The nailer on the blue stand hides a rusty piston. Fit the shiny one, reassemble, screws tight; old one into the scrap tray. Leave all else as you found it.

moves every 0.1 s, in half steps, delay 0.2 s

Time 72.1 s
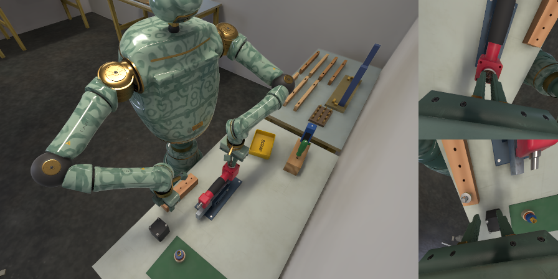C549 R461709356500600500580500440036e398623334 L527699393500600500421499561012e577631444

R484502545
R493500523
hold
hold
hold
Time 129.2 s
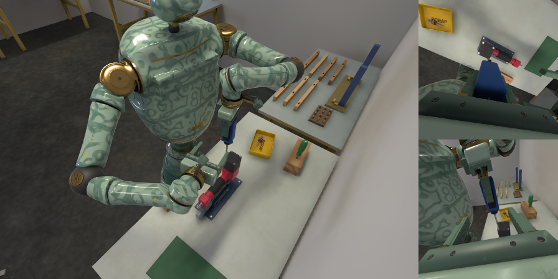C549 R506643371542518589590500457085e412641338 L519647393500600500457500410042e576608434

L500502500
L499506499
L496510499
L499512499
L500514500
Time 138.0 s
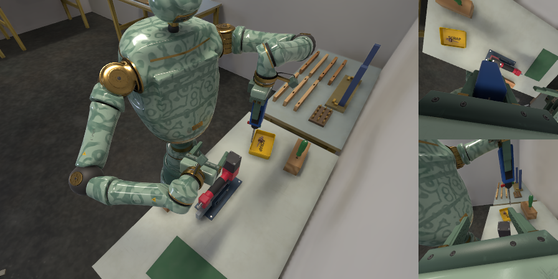C549 R507644371542518589590500457085e412641338 L552631403500600500455500411042e591594461

L593514548501504499500
L596514548501504499500
L598516550
L598516550501504499500
L596516548
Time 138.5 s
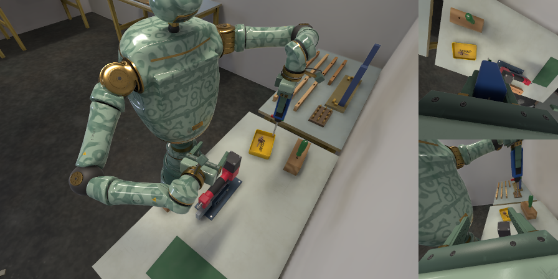C549 R506644371542518589590500457085e412641338 L574634414500600500452500412042e595595484

L595516547500504497500
L593520548500504497500
L593526548501504499500
L591536546500504500500
L586546542500504500500
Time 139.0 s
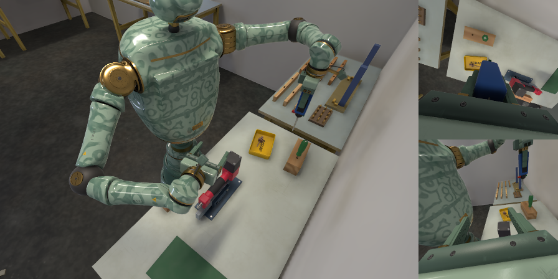C549 R506644371542518589590500457085e412641338 L601641428500600500448500414042e594597499

L577560539501504499500
L567572533
L554586527500502497500
L541594520
L528596514
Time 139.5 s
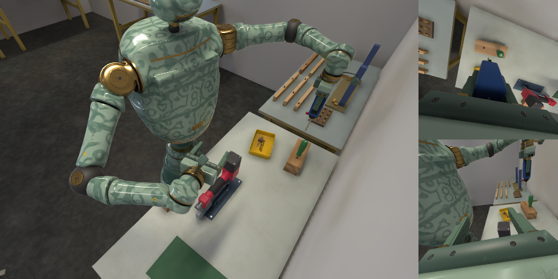C549 R506644371542518589590500457085e412641338 L619655436500600500446500416042e593603504

L517590507
L506570502500500500500
L500546500
L499522499
hold
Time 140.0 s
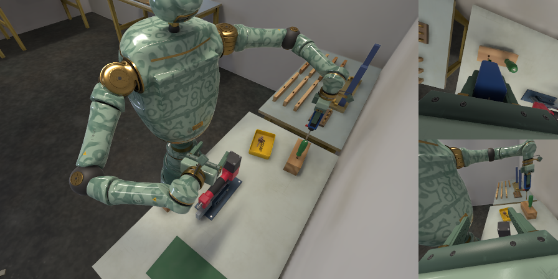C549 R506644371542518589590500457085e412641338 L624677439500600500446500416042e593611503

L499498499
hold
hold
hold
L497514500
L497530500
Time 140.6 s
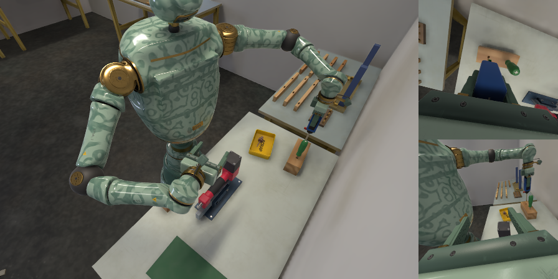C549 R506644371542518589590500457085e412641338 L624679439500600500446500416042e593611503

L497534500
L500530500
L499536501
L499546501
L500554500500500500500
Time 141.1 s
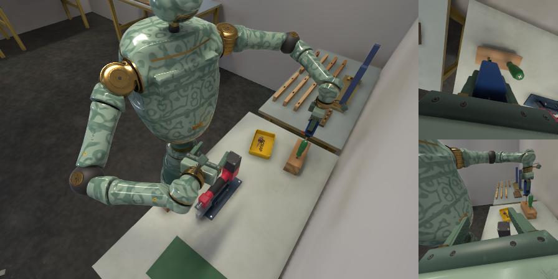C549 R506644371542518589590500457085e412641338 L624689439500600500446500416042e592615502

L500554500
L500542500
L500526500
L499510501
L499502501500500500524
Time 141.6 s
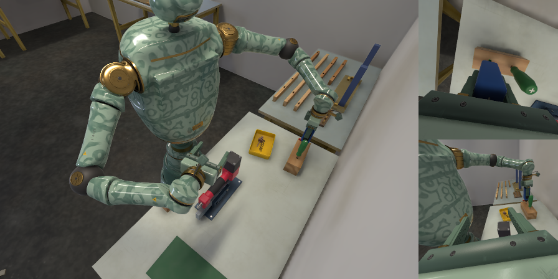C549 R506644371542518589590500457085e412641338 L624700439500600500446500416042e592620499

hold
hold
L499500499
hold
hold
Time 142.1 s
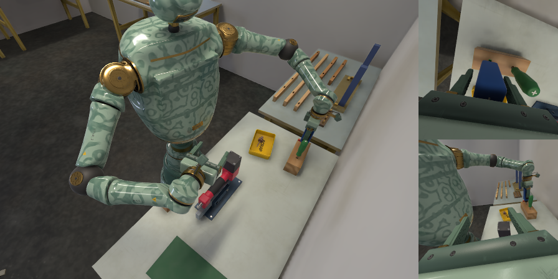C549 R506644371542518589590500457085e412641338 L624700439500600500446500416066e592620499

hold
L499484501
L499464501
L500438500
L499422501
L499414501
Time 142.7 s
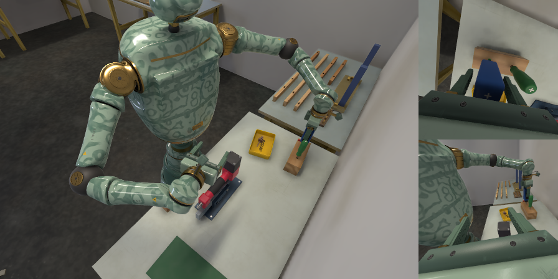C549 R506644371542518589590500457085e412641338 L624696439500600500446500416066e592617500

L499418501
L499436501
L499456501
L499478501
hold
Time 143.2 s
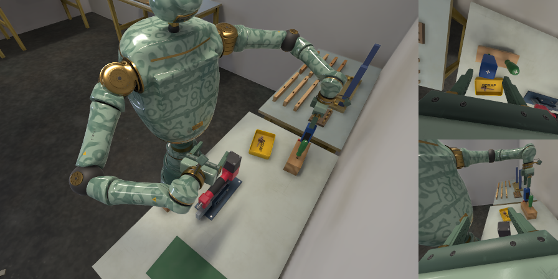C549 R506644371542518589590500457085e412641338 L624677439500600500446500416066e593610503

L500500500
hold
hold
hold
hold
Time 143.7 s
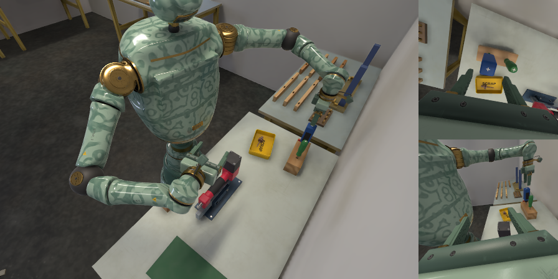C549 R506644371542518589590500457085e412641338 L624675439499600500446500416066e593610503

hold
hold
hold
hold
hold
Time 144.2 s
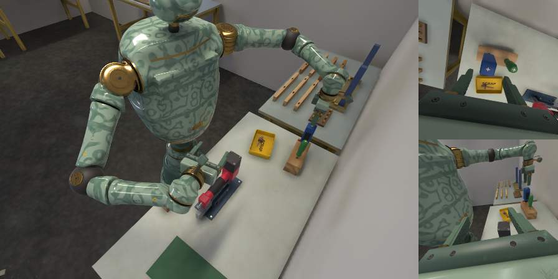C549 R506644371542518589590500457085e412641338 L624675439500600500446500416066e593610503

hold
hold
hold
hold
hold
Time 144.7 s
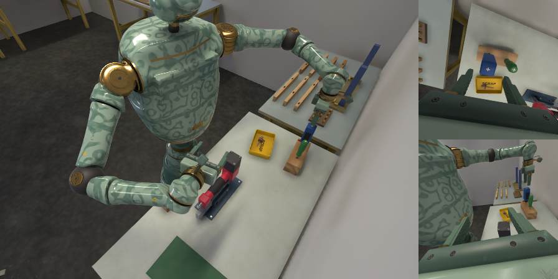C549 R506644371542518589590500457085e412641338 L624675439500600500446500416066e593610503

done
